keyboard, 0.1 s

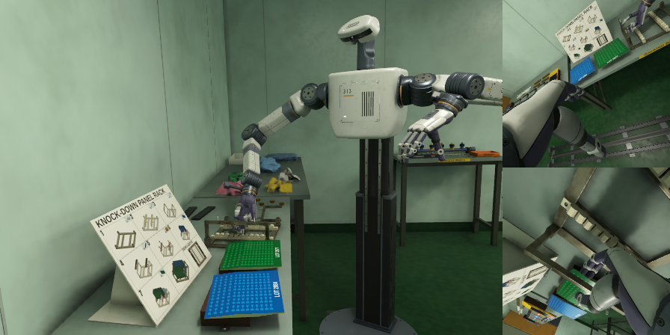R -74 417 1304, -24 10 -97, -1 99 10, 33, tips 15 23 124, 24 71 125, 6 71 125, -10 42 64, -22 40 57. L 471 161 1012, 0 100 0, 100 0 8, 96, tips 15 12 123, 21 -106 124, 4 -106 125, -13 -107 122, -28 -104 102. Base. Camera 1336, -1 16 99, 100 5 0

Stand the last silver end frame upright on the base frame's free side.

R> d1 w1
